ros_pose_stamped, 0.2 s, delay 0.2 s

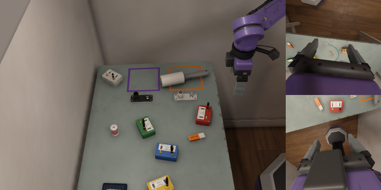R 512 -13 1057, 0 0 -100, 0 -100 0, 94. L 416 414 1063, 0 0 -100, 0 100 0, 94. Base. Camera 703 692 1815, 12 -64 -76, -99 -8 -8
right_pose: {position: {x: 0.5116, y: -0.0130, z: 1.0570}, orientation: {x: 1.000, y: 0.000, z: 0.000, w: 0.000}}
right_gripper: {position: 0.0940}
left_pose: {position: {x: 0.4164, y: 0.4136, z: 1.0633}, orientation: {x: 0.000, y: -1.000, z: 0.000, w: 0.000}}
left_gripper: {position: 0.0940}
base: {forward: 0.0000, left: 0.0000, turn_left: 0.000}

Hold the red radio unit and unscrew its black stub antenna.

right_pose: {position: {x: 0.5134, y: -0.0144, z: 1.0537}, orientation: {x: 0.998, y: -0.059, z: 0.000, w: 0.000}}
right_gripper: {position: 0.0604}
left_pose: {position: {x: 0.4207, y: 0.4022, z: 1.0584}, orientation: {x: -0.043, y: -0.999, z: 0.000, w: 0.014}}
base: {forward: -0.0003, left: 0.0000, turn_left: 0.000}
